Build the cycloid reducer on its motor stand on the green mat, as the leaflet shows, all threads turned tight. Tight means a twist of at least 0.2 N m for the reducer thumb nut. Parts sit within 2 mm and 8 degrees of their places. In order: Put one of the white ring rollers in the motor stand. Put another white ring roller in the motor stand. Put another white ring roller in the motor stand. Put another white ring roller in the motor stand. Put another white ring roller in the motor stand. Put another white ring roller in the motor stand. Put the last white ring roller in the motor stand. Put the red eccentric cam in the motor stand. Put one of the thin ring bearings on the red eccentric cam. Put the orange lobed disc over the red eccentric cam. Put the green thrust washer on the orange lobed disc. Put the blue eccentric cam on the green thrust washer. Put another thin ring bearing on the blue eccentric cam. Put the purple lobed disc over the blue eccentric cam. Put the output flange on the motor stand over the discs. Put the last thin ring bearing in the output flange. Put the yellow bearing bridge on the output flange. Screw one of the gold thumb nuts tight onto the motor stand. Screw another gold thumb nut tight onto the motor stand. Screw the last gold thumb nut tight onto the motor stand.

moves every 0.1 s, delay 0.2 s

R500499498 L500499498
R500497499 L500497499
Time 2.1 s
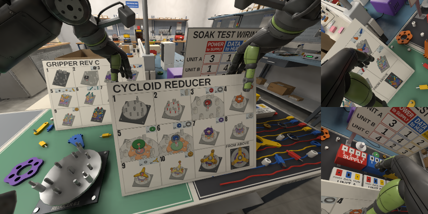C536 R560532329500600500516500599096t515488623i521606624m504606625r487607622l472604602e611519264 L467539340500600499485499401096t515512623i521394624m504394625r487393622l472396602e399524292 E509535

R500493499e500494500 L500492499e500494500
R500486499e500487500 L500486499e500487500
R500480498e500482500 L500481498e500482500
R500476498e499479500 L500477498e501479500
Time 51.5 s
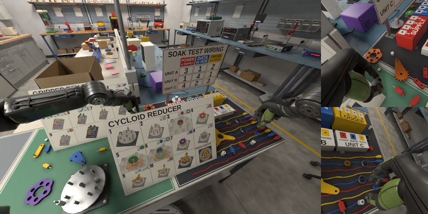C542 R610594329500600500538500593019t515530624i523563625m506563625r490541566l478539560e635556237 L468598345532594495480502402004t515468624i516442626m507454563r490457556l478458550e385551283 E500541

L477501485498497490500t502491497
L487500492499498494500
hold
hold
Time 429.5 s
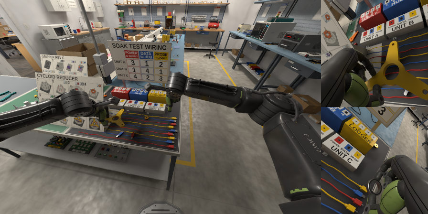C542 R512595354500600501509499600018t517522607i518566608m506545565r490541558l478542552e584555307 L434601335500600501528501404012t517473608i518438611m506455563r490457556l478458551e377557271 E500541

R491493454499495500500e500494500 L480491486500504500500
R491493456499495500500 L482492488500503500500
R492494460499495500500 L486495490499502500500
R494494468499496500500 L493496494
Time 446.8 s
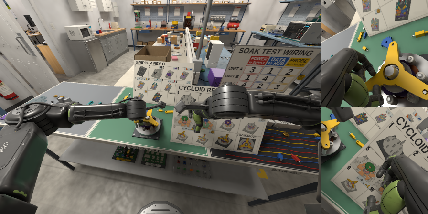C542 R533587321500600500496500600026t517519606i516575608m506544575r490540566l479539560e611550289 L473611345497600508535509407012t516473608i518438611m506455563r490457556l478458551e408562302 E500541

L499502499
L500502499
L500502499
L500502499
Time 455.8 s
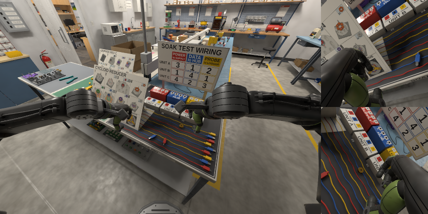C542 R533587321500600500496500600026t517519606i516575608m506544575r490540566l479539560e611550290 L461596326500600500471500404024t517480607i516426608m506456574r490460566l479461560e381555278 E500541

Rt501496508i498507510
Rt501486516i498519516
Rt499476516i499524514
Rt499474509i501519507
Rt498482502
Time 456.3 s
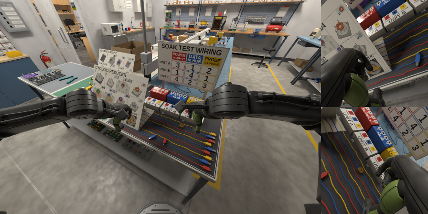C542 R534587321500600500496500600041t518510618i514589622m506544575r490540566l479539560e611550290 L461596326500600500471500404024t517480607i516426608m506456574r490460566l479461560e381555278 E500541

Ri501505499
hold
Rt499499500
Lt500500501i500499502
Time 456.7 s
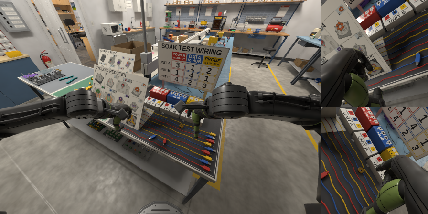C542 R534587321500600500496500600070t516488623i515603625m506544575r490540566l479539560e611550290 L461596326500600500471500404024t517480607i516426608m506456574r490460566l479461560e381555278 E500541

Lt501504508i499493510
Lt502515515i498481516
Lt500526516i499475514
Lt498526509i500480507
Lt499519501
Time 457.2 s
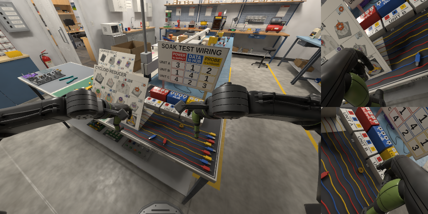C542 R534587321500600500496500600072t515487623i515605624m506544575r490540566l479539560e611550290 L461596326500600500471500404033t518485615i515418618m506456574r490460566l479461560e381555278 E500541

Lt498508498i500494499
hold
Li500497499
R505500504500501500500t500514502i500489502 L506499500500502500500t499489501i500512501
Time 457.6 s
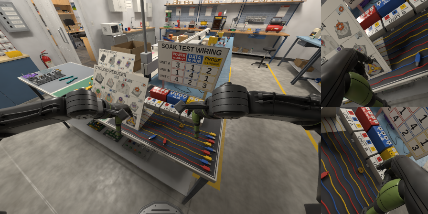C542 R534587321500600500496500600072t515487623i515605624m506544575r490540566l479539560e611550290 L461596326500600500471500404070t516511623i515397625m506456574r490460566l479461560e381555278 E500541

R515501512500504500500i500489502 L516500501500506500500t500484501i500512501
R526502522500507501500t500514501i499488501 L527502504500511500500t500485501i500513501
R534503530500509502500i499495498 L537502506500515500500t500488500i500511500
R539503534501511501500i500498498 L542502506500517500500t500486500i500512500
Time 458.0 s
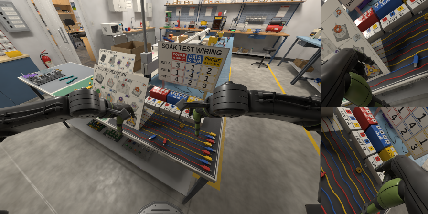C542 R537588324500600500498500600058t515496624i515595627m506544575r490540566l479539560e613551288 L464596327500600500467500406057t515503624i515406626m506456574r490460566l479461560e384556281 E500541

R540504535501511501500i500494499 L543502506500518500500t500486500i500511500
R539503535501511501500t500501498i500489500 L542503506501518500500t500489500i500510500e529500525
R538503534501511501500t500508499i500488500 L542503506501517500500t501493499i501508499m500500499r500500499l500500499
R538503534501511501500t500511500i500490500 L542503507500517499500t500499500i500504500m499500500r500501500l501500500
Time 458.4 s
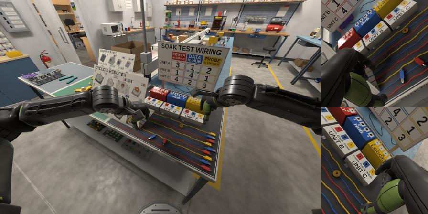C542 R552589339498600500513500599047t515504625i515589625m506544575r490540566l479539560e618554281 L481598330500600499444499417034t515486624i515419626m506456574r490460566l479461560e393557292 E500541

R538504535501511501500t500511500e500500499 L543506510500517499500t500497499i500507499r500500499
R537506536501511501500t500502500i500496500 L543509514501517499500t501486498i502517497m500500498r500500498l500499498
R534509537501510501500t501512498i502485497m500500498r500500498l500500498 L542512519501517500500t500496500i500505500m501500500r500499500l500499500
R530513538502509501500t500503500i500499500m500499500r500500499l501500500 L541515523500516500500t499503501i499494501r500500501l500500501
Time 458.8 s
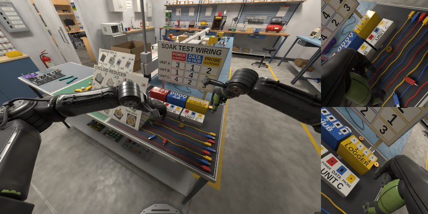C542 R569591354496600501530501595031t515514624i515576626m506544575r490540566l479539560e620555279 L500600334500600499425499434024t515481624i515427625m506456574r490460566l479461559e408558302 E500541

R527517539502507501500t500504500r501500500l500500501 L539517525500514499500m500500502l500500501
R524519540502506502500m500500501r500500501l500500501 L534519523501512499500l500501501
R522522539502506502500 L529522520501511499500i500498500
R517526535502505501500 L520523514501508499500t500501500
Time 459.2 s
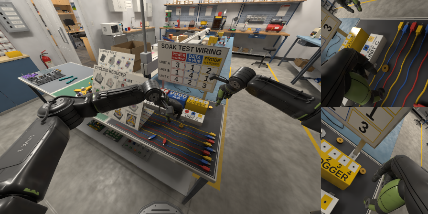C542 R583597372493600502542501591023t515520624i515571625m506543574r490540565l479539559e617558283 L519607344499600499411499455021t515478624i515428625m507457574r490460566l479461560e426563309 E500541

R510531529502504501500e481511518 L508522507e514511500
R504531520 L501516502
R498525510 L498506499
R496516503
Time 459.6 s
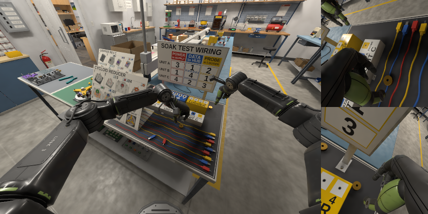C542 R592610388491599504549501587024t515520624i515574626m506544574r490540566l479539560e609562290 L528617350500600500406500466024t515480624i515426626m506456574r490460566l479461560e437569310 E500541

R497506500 L499499498500500500500
hold
hold
hold
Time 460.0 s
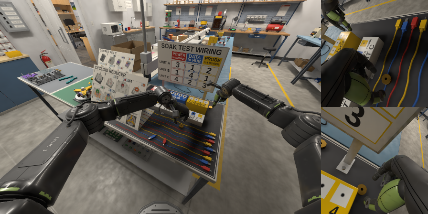C542 R592617391491599505550500587024t515520624i515574626m506544574r490540566l479539560e606566292 L528619351500600500406500465025t515481624i515426626m506456574r490460566l479461560e438569310 E500541

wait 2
R498498498 L498498499
hold
R499498499
R499498499
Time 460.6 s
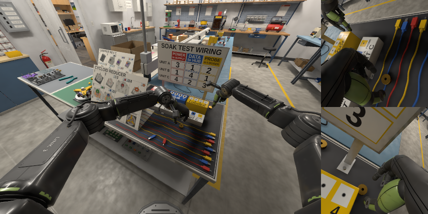C542 R591617391491599505549500587024t515520624i515574626m506544574r490540566l479539560e606566292 L528619351500600500406500465025t515481624i515426626m506456574r490460566l479461560e438569310 E500541

hold
R498499499 L499500499
R495508501499501498500 L503505498
R491518502498500497500 L507511496
R492520501 L507515496
R497515500500500499500 L504516498
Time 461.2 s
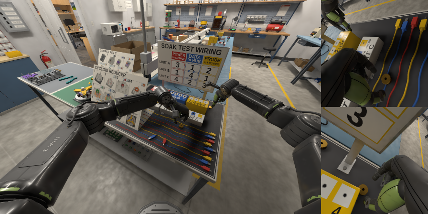C542 R591619391492600505550500587024t515520624i515574626m506544574r490540566l479539560e605566293 L529620351500600500406500465025t515481624i515426626m506456574r490460566l479461560e438570310 E500541

R499507499 L502513498
L500509498
R499499498 L499504499
hold
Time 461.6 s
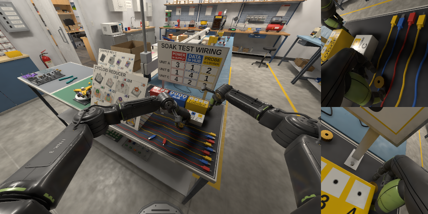C542 R589626392494600503550500587024t515520624i515574626m506544574r490540566l479539560e603569294 L531627350500600499406500465025t515481624i515426626m506456574r490460566l479461560e441574309 E500541

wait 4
R500500499
Lt501500500
hold
Ri500501500
hold
Lt500495500i499505500
L498500499i500505500
Ri499502500 Li500505500
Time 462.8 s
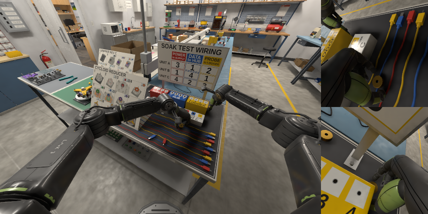C542 R589626392494600504550500587024t515520624i515574625m506544574r490540566l479539560e603570295 L531628350500600500406500466025t515481624i515426625m506456574r490460566l479461560e441574309 E500541

Lt500495500i500506500
Lt500495500i500506500
Lt500495500i500506500
Lt500495500i501507500
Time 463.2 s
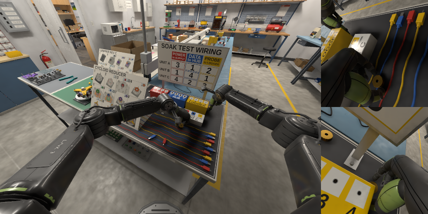C542 R589626392494600504550500587024t515520624i515574625m506544574r490540566l479539560e603570295 L531628350500600500406500466017t515476625i515431626m506457574r490460566l479461560e441574309 E500541

Lt500495500i501507500
Lt500499499i501504499
Lt500495498i501508497m500500499r500500499l500500499
L498501498t501490497i502512496m500500497r500500497l501500497
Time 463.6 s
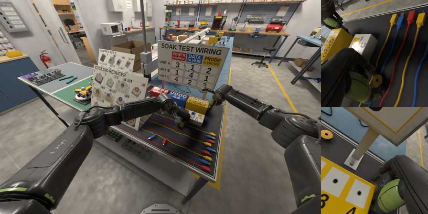C542 R589626392494600504550500587024t515520624i515574625m506544574r490540566l479539560e603570295 L531628350501600500406500465012t515472625i515435627m506457574r490460566l479461560e441574309 E500541

Lt501485496i502514496
Ri500502500 Lm500500497r500500497l501499497
Lm500500497r500500497l501499497
Lm500500497
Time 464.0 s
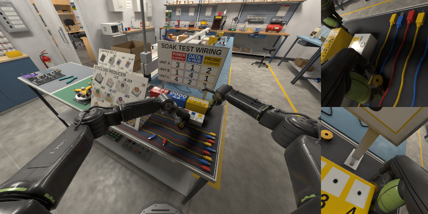C542 R589626392494600504550500587024t515520624i515574625m506544574r490540566l479539560e603570295 L531628350500600500406500465010t515472624i516437625m506456572r490460563l479461557e441575309 E500541

Lm500500497r500500497l500500498
Lm500500497r500500497l500500498
R499500499i499502501
Lt502487497m500500497r500499497l500499498
R499501499
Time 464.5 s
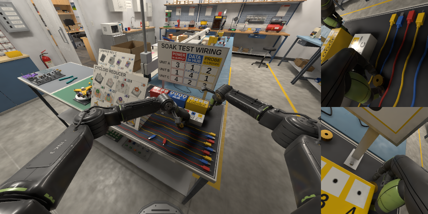C542 R589626392494600504550500587024t515520624i515574625m506544574r490540566l479539560e603570295 L531628350500600500406500465010t515472624i516437626m506456568r491460560l479460554e441574309 E500541

Ri499503500 Lm500500497l500499498
hold
Lm500499498r499499499l500499499
Rt500505500i500496500
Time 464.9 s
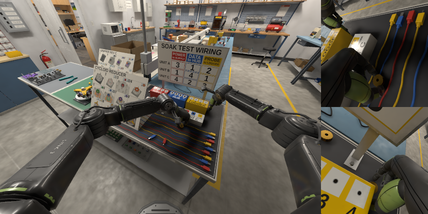C542 R589626392494600504550500587024t515520624i515574625m506544574r490540566l479539560e603570295 L531628350500600500406500465010t516472624i516437626m507456564r491459557l479459551e441575309 E500541

R500500499
R501500499i500495500 Lr500498499
Rt500504500i500495500
Rt500504500i500495500
Ri500495500
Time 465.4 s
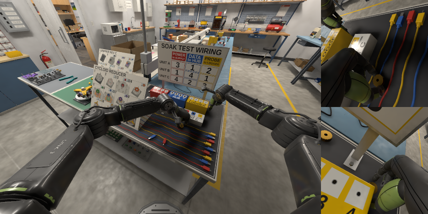C542 R590626392494600504550500587019t515524624i515572625m506544574r490540566l479539560e603570295 L531628350500600500406500465011t516472624i516437626m507455563r490458556l478458551e441575309 E500541

R499500498t500504500i500494500
Rt499504500i500494500
Rt500504500i501493500
Rt500499500
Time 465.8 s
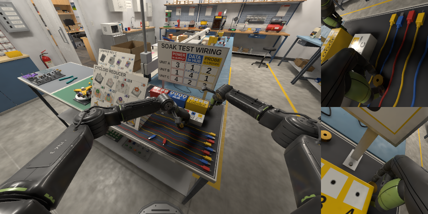C542 R590626392494600504550499587013t515528624i515568626m506544574r490540566l479539560e603570295 L531628350500600500406500465011t516472624i516437626m507455563r490457556l478458551e441574309 E500541

Rt501504499i501492498m500500499
Rt501509497i501488496m500500497r500500497l500500498
Rt501514496i501486495l501500497
R498500498t501514496i502488496m500500497r500500497
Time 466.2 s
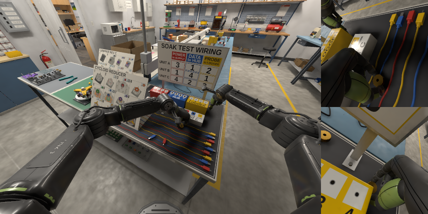C542 R590626392494600504550499587011t515528625i515565626m506544574r490540566l479539560e603569295 L531628350500600500406500465011t516472624i516437626m507455563r490457556l478458551e441574309 E500541

Rt501514496i502487496m500500497r500500497l501501497
Rm500500497r500500497
Rm500500497l500500498
R498498498m500500497r500500497l500500498 L499498499
